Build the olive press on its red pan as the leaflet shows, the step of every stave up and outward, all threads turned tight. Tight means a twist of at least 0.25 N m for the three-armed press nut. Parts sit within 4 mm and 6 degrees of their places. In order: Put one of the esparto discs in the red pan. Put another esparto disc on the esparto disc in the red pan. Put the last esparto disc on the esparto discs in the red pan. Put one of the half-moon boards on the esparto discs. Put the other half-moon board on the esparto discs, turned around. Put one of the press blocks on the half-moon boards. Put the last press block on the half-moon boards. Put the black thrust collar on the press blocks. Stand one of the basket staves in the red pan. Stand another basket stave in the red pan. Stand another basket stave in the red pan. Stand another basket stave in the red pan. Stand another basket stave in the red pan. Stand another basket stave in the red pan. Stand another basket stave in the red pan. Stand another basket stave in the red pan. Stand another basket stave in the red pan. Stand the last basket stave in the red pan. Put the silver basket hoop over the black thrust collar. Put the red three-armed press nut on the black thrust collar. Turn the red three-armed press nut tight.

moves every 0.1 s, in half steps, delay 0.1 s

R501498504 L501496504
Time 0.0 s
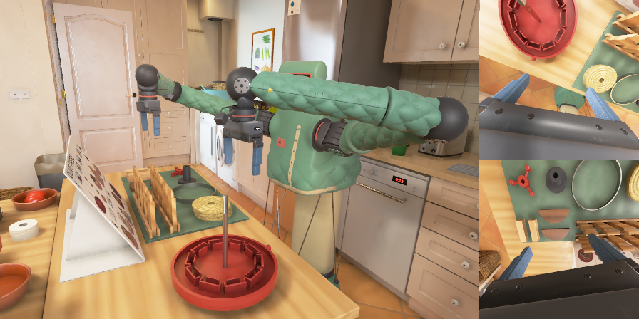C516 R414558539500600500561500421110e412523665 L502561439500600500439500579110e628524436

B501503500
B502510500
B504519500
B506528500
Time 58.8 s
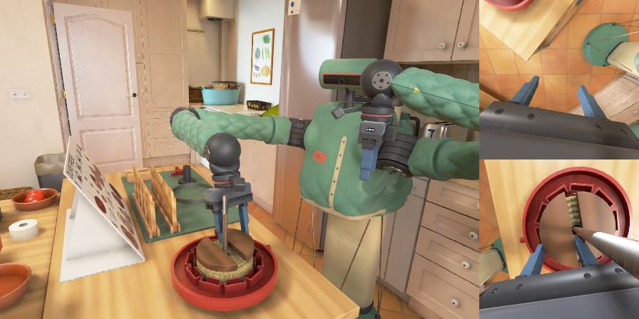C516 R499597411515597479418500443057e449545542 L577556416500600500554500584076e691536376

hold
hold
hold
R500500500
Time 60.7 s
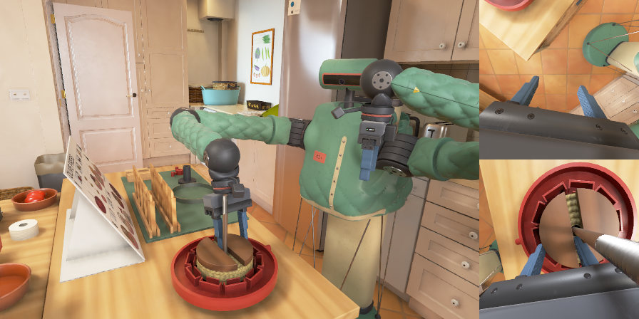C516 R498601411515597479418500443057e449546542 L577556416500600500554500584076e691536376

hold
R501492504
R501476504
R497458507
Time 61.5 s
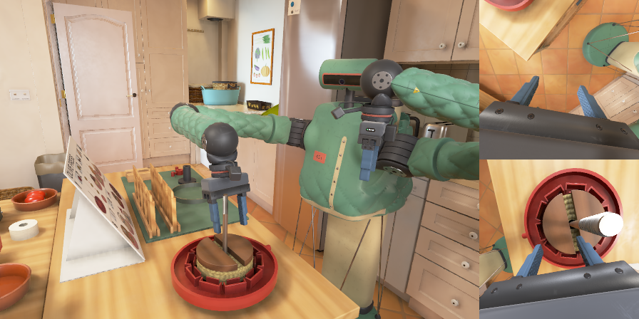C516 R495588416513597479415500448066e447538550 L577556416500600500554500584076e690536376

R436474602504530499500e475484592
R429484609506534501500
R429488609506534501500
R429490609506534501500
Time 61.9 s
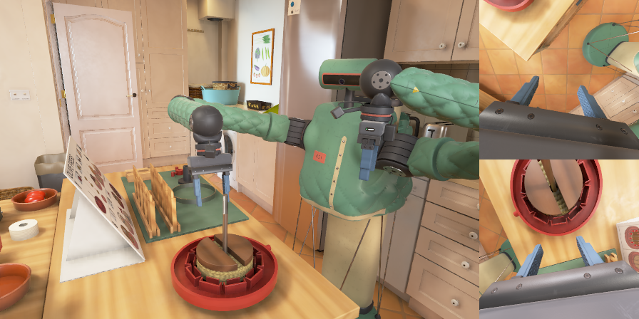C516 R480583438508598480405501470066e442534574 L577556417500600500554500584076e691536376

R429490609504534501500e489496601
R430488611504534501500e494496604
R428486614504536501500e498500603
R428490614504536501500e502506602
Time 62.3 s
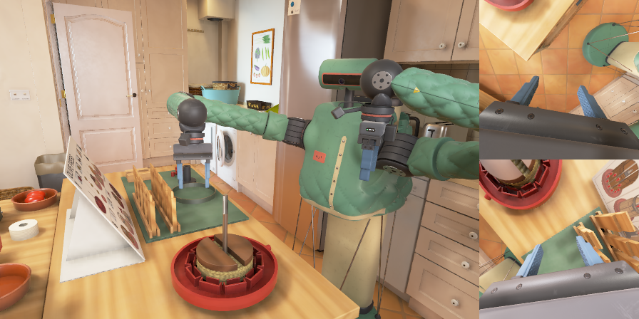C516 R464581462502598481400501496066e440533600 L577556416500600500554500584076e691536376

R431488607502534501500e506506595
R429488607503534503500e510508594
R428488612503534503500e514510595
R430488611500534502500e518512594
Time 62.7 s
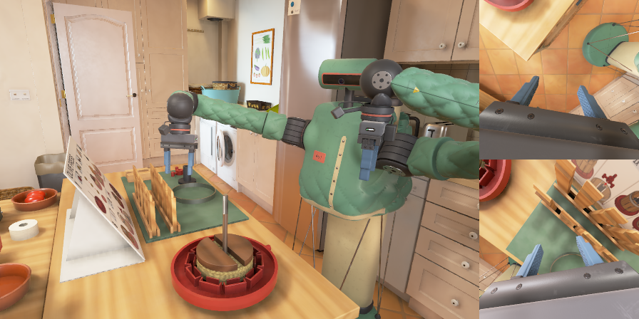C516 R448579486496598483403500523066e443535624 L577556416500600500554500584076e691537376

R431488609500534502500
R429488609500536502500
R429490609499536502500
R429490609499534502500e529518579
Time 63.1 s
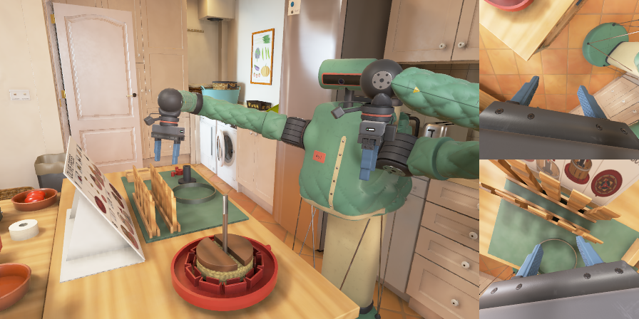C516 R432577509490598484412499548066e448539646 L577556417500600500554500584076e691537376

R428488612499534502500e533514577
R431486607499534504500
R429488609497536505500
R431488609497534503500
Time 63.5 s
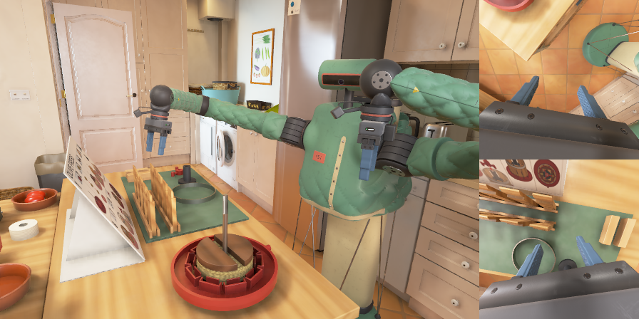C516 R416575533484598486428498569066e456544664 L577556417500600500554500584076e691537376

R433490606497534503500
R437498597497532505500e527518545
R446520585497526505500e526518541
R461544563497520503500
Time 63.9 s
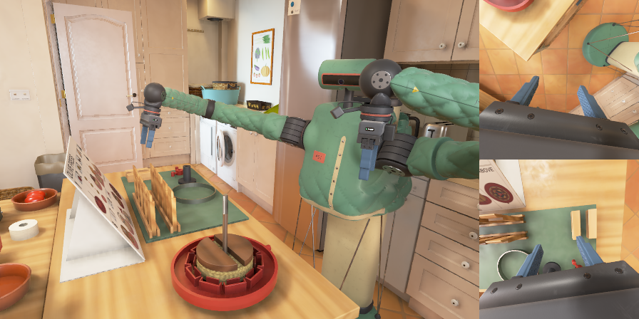C516 R400575556479597487448499585066e464550677 L577556417500600500554500584076e691536376

R478576536499512502500
R492598516
R499598504500502500500
R502576500
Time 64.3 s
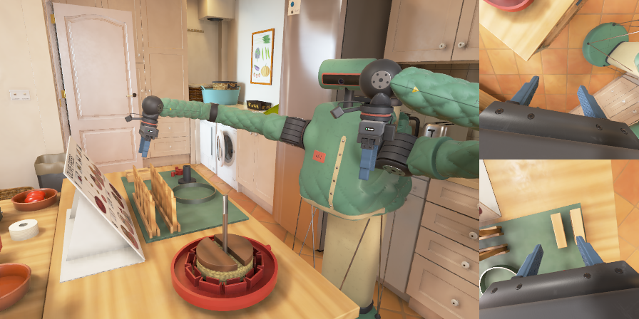C516 R396594563477597488454500589066e466556681 L577556417500600500554500584076e691536376

R504548501
R504524501
R504506499
hold
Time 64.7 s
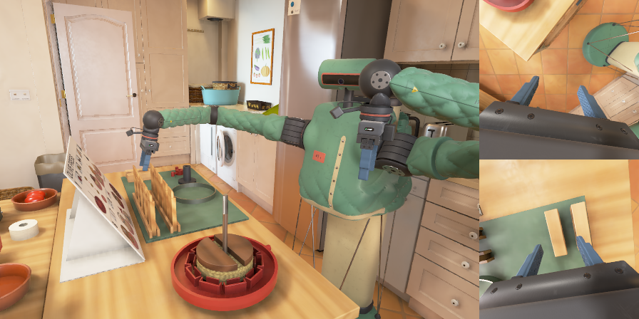C516 R396604563477597488455500589066e467558682 L577556417500600500554500584076e691536376

hold
hold
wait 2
R503496497
hold
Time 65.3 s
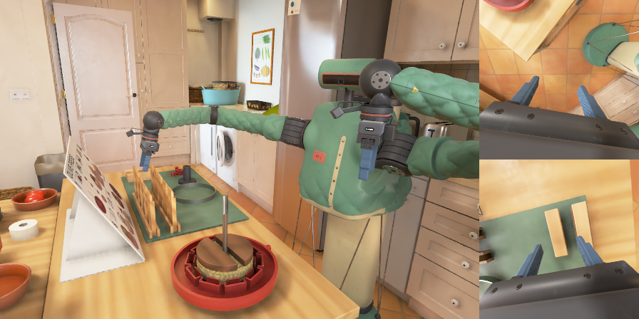C516 R396604563477597488455500589066e467558682 L577556417500600500554500584076e691536376

hold
hold
R504496499500500500474
hold
hold
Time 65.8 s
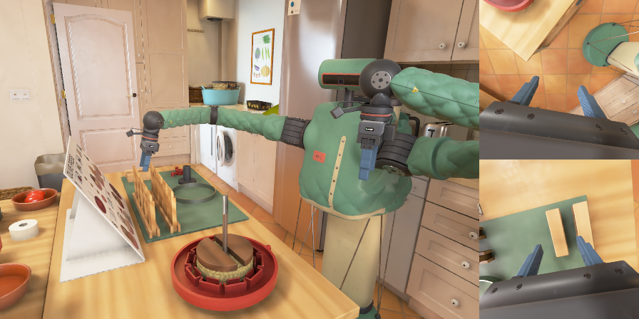C516 R396604562477597488455500589064e467557682 L577556417500600500554500584076e691536376

R502496501
hold
hold
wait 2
R502500500
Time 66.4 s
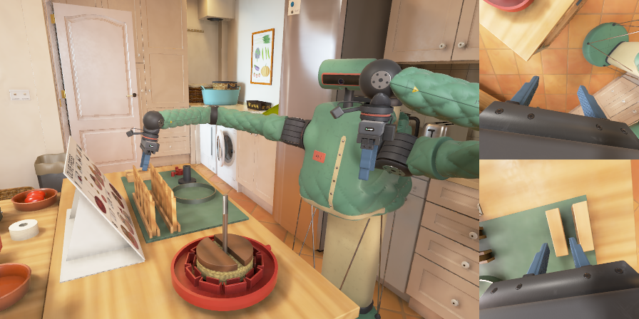C516 R396604563477597488455500589040e467558682 L577556417500600500554500584076e691536376

R504504499
R504514499
R504524499e494496491
R504528501502498501500
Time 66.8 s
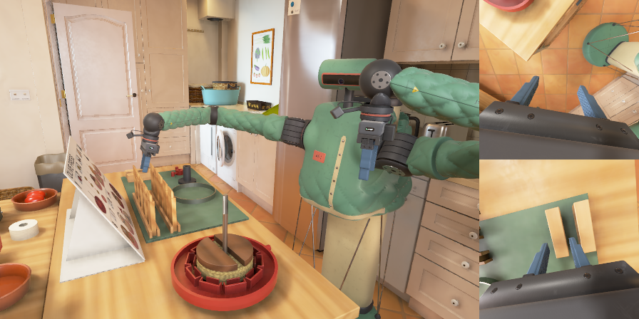C516 R396608562477597488455500589040e467558682 L577556417500600500554500584076e691537376

R502526501
R502520500500500500500
R502508500
hold
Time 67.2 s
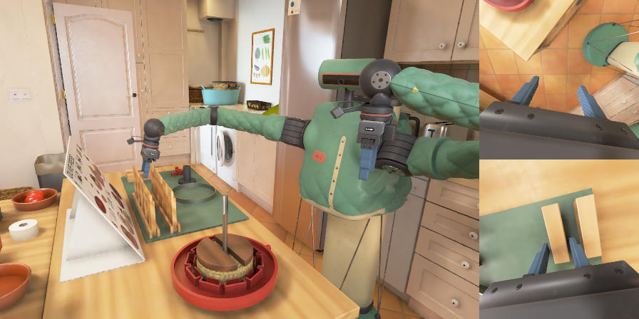C516 R396613562477597489454500589040e467558682 L577556417500600500554500584076e691537376

hold
hold
R502496500500500500460
hold
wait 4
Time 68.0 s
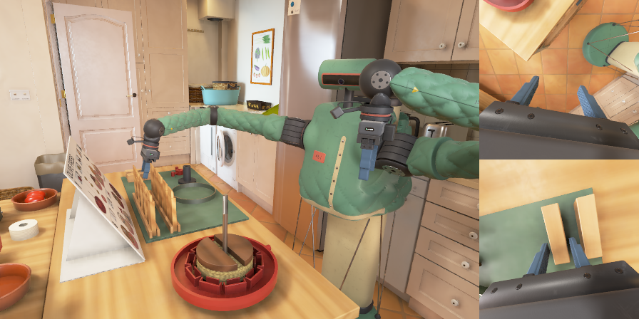C516 R396613562477597489454500589040e466558682 L577556417500600500554500584076e691537376

hold
hold
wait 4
R504490501
R504476501
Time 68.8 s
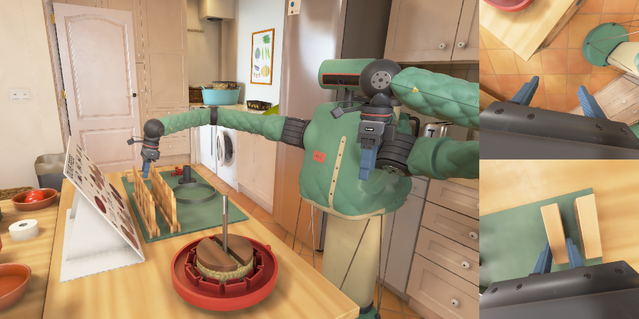C516 R396612563477597489454500589027e467558682 L577556417500600500554500584076e691537376

R502450500
R502422500
R502398500
R505382497e487472480
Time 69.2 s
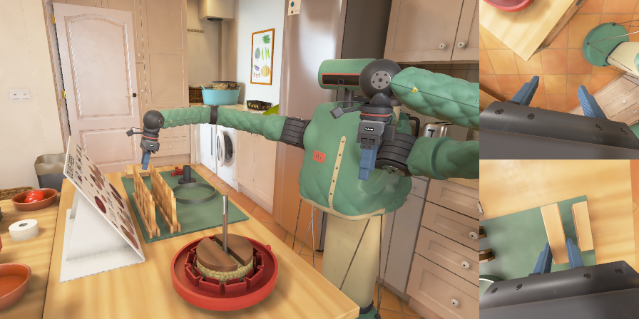C516 R396597563477597488454500589027e466556681 L577556417500600500554500584076e691537376

R513390485e484464475
R521404468
R536434442500498500500
R551462420
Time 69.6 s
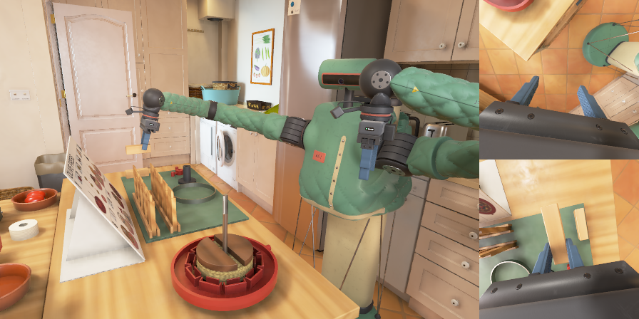C516 R401577555477597488454500589027e463549675 L577556417500600500554500584076e691536376

R562480405500498500500
R569490393e458466426
R571496391500496500500e458464419
R571496393e459468415
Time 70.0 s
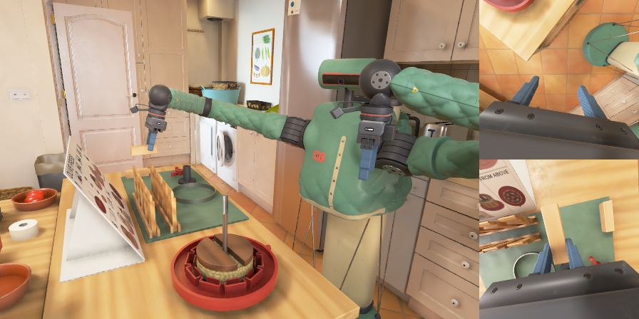C516 R415575533477597488452499588027e455542661 L577556417500600500554500584076e691536376

R571498393500498500500e459470407
R570496395500496500500e463470404
R571496393e465468397
R569498393498498500500e468472392
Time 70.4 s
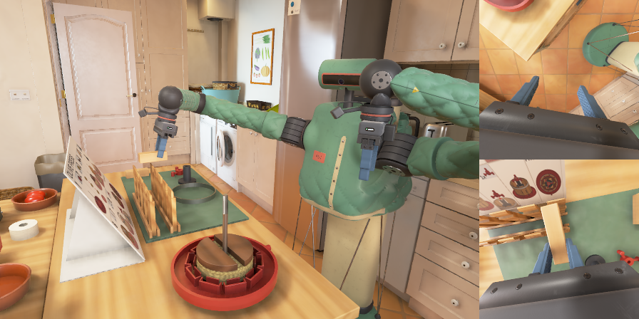C516 R430575509477597488450499587027e447535641 L577556417500600500554500584076e691536376

R569498393498498500500e472476390
R571498391498496500500e476474382
R568496396e482478381
R569496393500496500500e487478376
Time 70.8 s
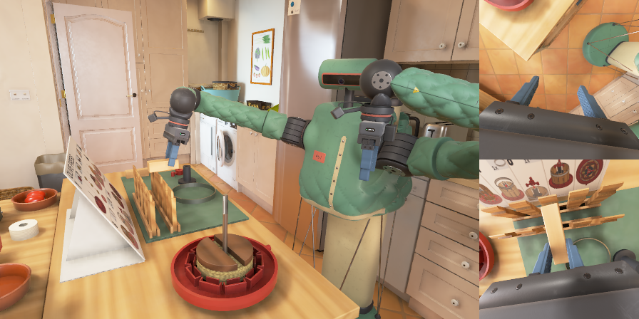C516 R446575485477597487449499586027e443529617 L577556416500600500554500584076e691536376

R568496396e493480376
R568496397498498500500e498484377
R568496397498496499500e504486378
R568498396e511486372
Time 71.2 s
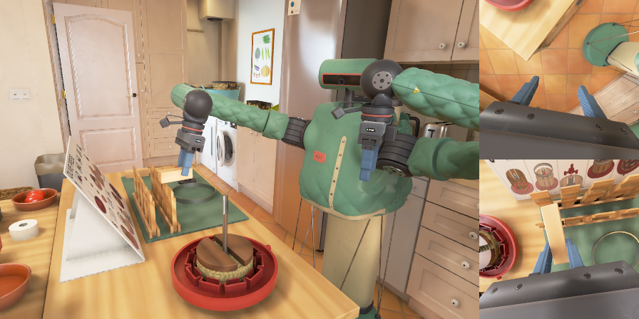C516 R461575461478597487446499584027e443523591 L577556416500600500554500584076e691536376

R568498396498498500500
R568496396498496500500
R570498395
R566498398498498500500
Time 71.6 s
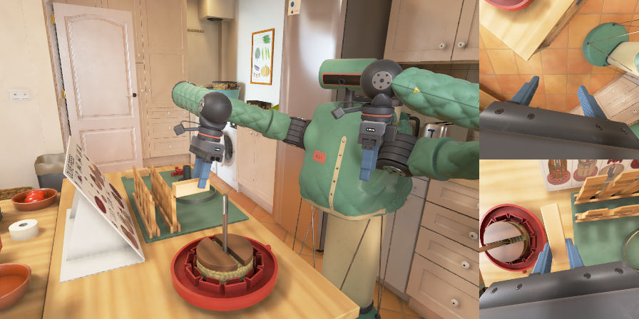C516 R476576437479597487445499583027e448521564 L577556416500600500554500584076e691536376

R566498398498498500500e541496377
R565502402498496500500
R556518417
R541538437
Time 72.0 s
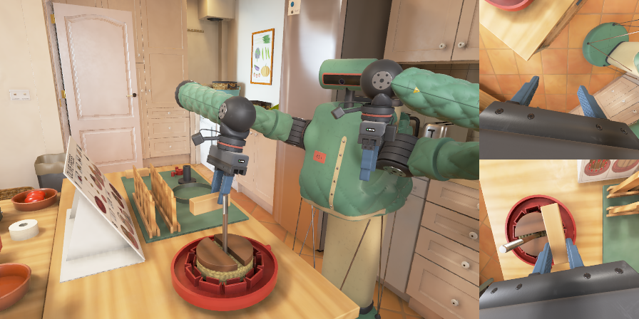C516 R490578415479597486443499582027e456521541 L578556416500600500554500584076e690536376

R526552461
R512554483500498500500
R503540497
R502522501
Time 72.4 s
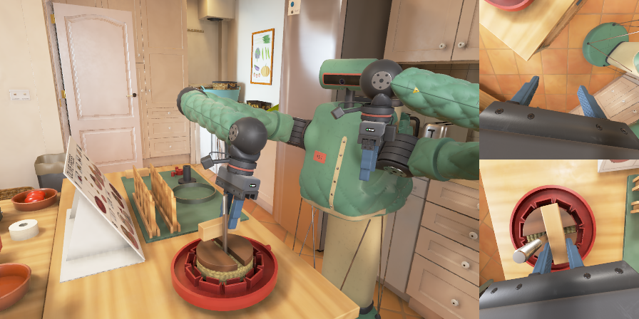C516 R494589409479597486443499582027e458526534 L577556416500600500554500584076e690536376

R503506503
hold
hold
hold
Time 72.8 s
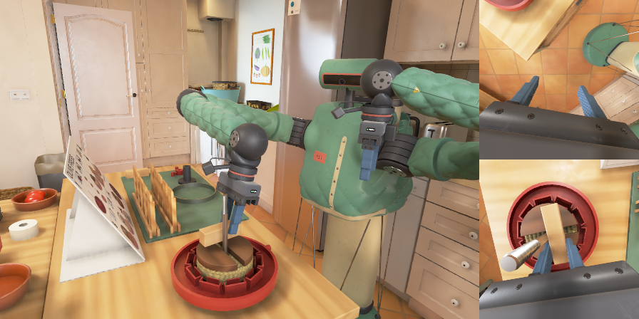C516 R494590408479597486443499582027e458527533 L578556416500600500554500584076e691536376

hold
hold
R499496504
R497498507
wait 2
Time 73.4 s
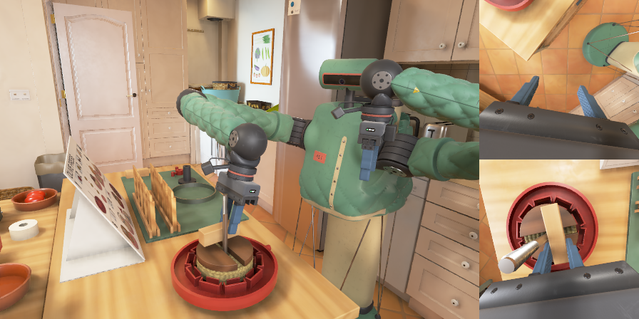C516 R494591409479597486443499582027e457527534 L577556416500600500554500584076e690536376

hold
R501500504
R501504504
R499510504500500498500
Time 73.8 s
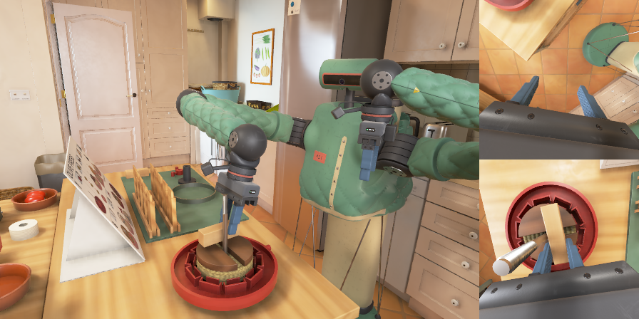C516 R494592409479597486443499582027e457528534 L577556416500600500554500584076e690536376

R499514504
R501512504
R501506504
hold
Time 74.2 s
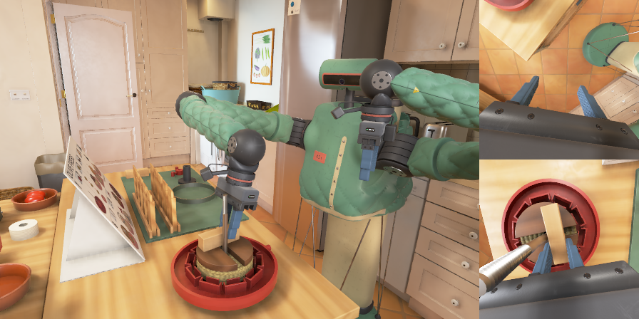C516 R494594409479597485443500582027e457529534 L577556416500600500554500584076e690536376

R500500502501500498500
hold
hold
R501500504501498498513
R501498504
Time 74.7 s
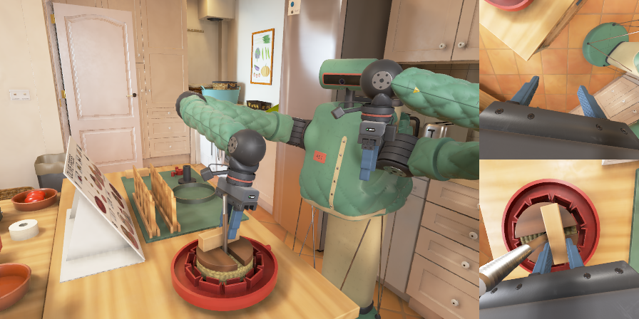C516 R494594409479597486443500582027e457529534 L577556416500600500554500584076e690536376

hold
R500496502
R500480502
R501460504
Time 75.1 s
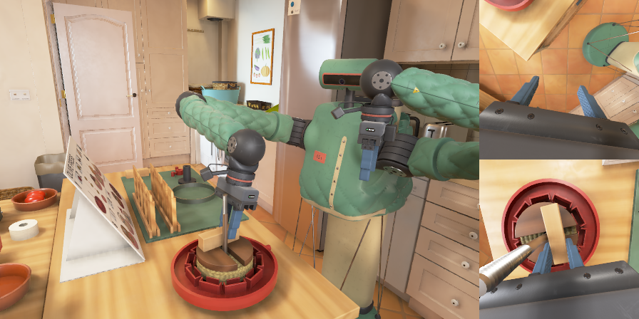C516 R493594409480597486442500582033e457529534 L577556416500600500554500584076e690536376

R498436511
R491424521
R477428542500502500500e495468532
R464448564
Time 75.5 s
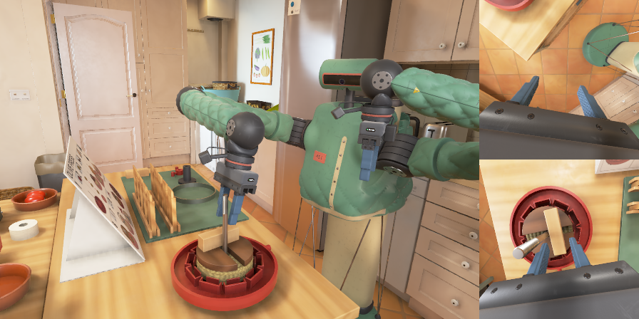C516 R492580412480597486442500582040e456521540 L577556416500600500554500584076e690536376

R448474584500502500500
R437494599500502500500
R435502606500502500500
R436502610500504500500
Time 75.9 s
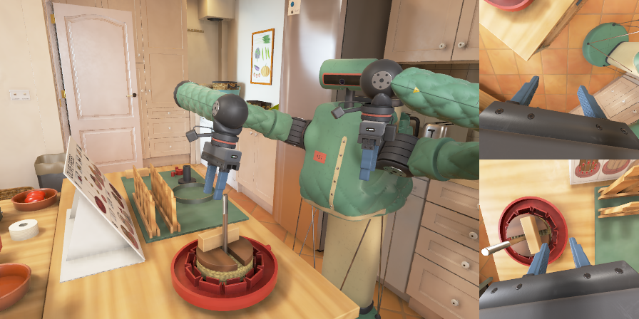C516 R480576431480597486443500582040e448522562 L577556416500600500554500584076e690536376

R436502612e472514605
R436502610500502500500e478514606
R436502610500504500500e482520605
R435504608e487524602
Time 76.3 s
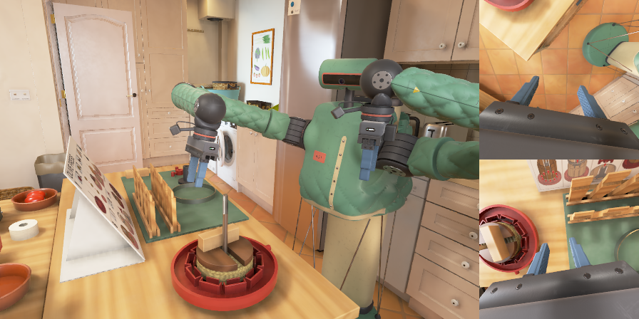C516 R465577455479597486445501584040e443524588 L577556416500600500554500584076e691536376

R434504610502502501500
R434504610502502501500
R433504608500504500500
R434504610e507530607
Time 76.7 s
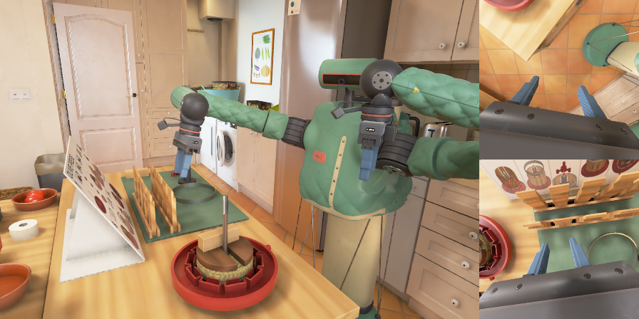C516 R450578478479597487447500585040e442530614 L577556416500600500554500584076e691536376

R436504610500502500500e514522603
R435502608
R435502606500504500500
R434504610
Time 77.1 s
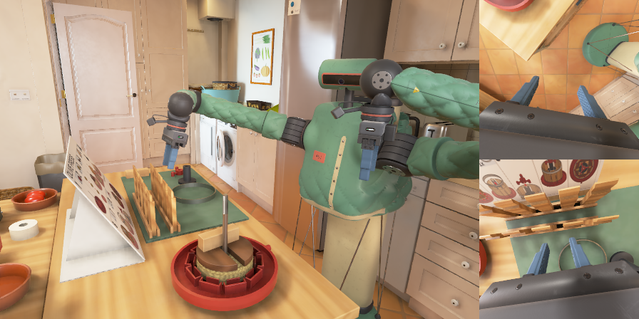C516 R436580502478597487448500586040e446536638 L577556416500600500554500584076e691537376

R434504610e529528588
R435504608500502502500
R437502605500504502500
R437502605
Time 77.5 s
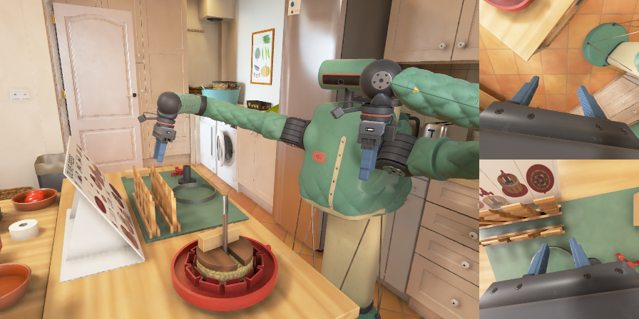C516 R420581526478597487450500587040e454544659 L577556417500600500554500584076e691537376

R437504605500504500500e534526566
R437504607e535524562
R436502610500502502500e534528556
R437504605500502502500e532526550
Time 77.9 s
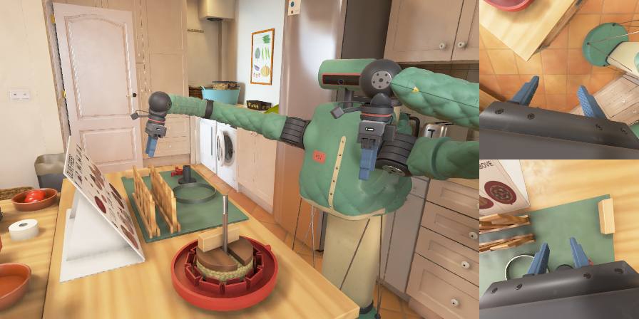C516 R406582549478597487452501588040e462550675 L577556417500600500554500584076e691536376

R440510603500504502500e531524544
R446518593e527522537
R459540569
R472560548
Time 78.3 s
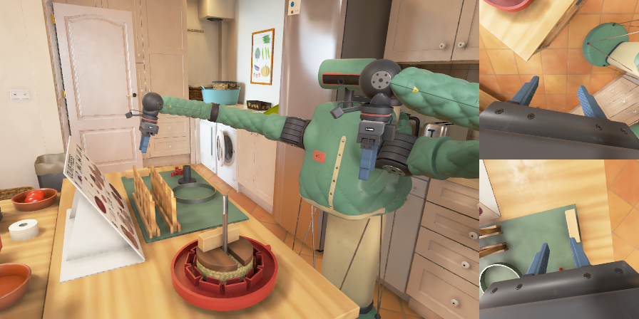C516 R393586570477596487454501589040e470556685 L577556417500600500554500584076e691536376

R486570526500502500500
R496566509
R502546501
R504522501
